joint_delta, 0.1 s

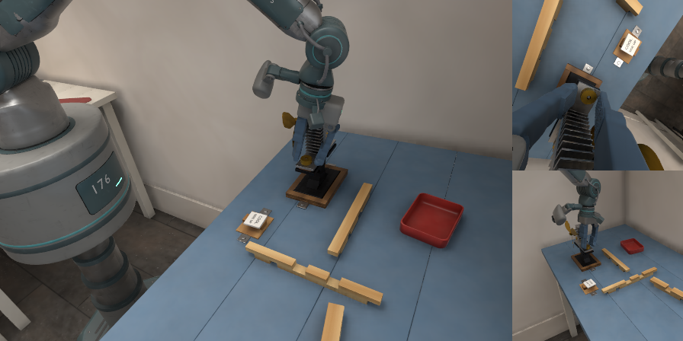R joints -9 55 79 4 59 -78, 620 113 926, -24 2 -97, -97 8 24, 34. Torso joints 278. Base. Camera 733 -509 1340, -28 77 -58, 96 25 -12

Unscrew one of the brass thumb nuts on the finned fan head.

R519485524571469702500 B500500500
